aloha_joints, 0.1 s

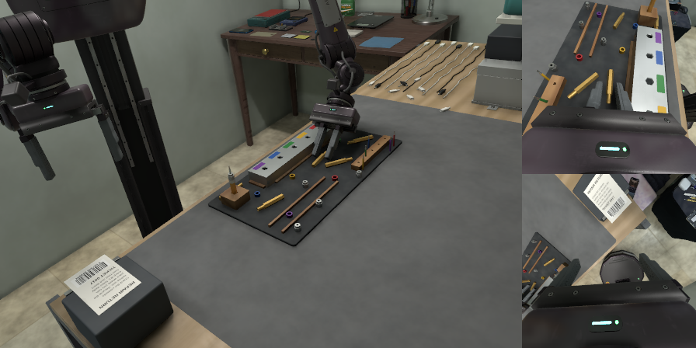R joints 10 -4 -24 113 2 -114 32, 460 -53 221, 16 7 -99, -16 -98 -10, 110. L joints 50 81 -127 77 29 40 -120, 331 445 21, 47 -61 -64, -79 -61 0, 24. Torso joints 834. Base. Camera 1133 91 539, -82 20 -54, 31 94 -13
[0.866, 1.408, -2.212, 1.339, 0.508, 0.702, -2.093, 0.22, 0.179, -0.065, -0.419, 1.970, 0.038, -1.985, 0.562, 1.00, 0.834, 0.000, 0.000, 0.000]

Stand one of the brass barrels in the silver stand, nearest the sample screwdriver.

[0.866, 1.408, -2.211, 1.339, 0.508, 0.701, -2.093, 0.00, 0.180, -0.065, -0.419, 1.969, 0.038, -1.985, 0.562, 1.00, 0.834, 0.000, 0.000, 0.000]
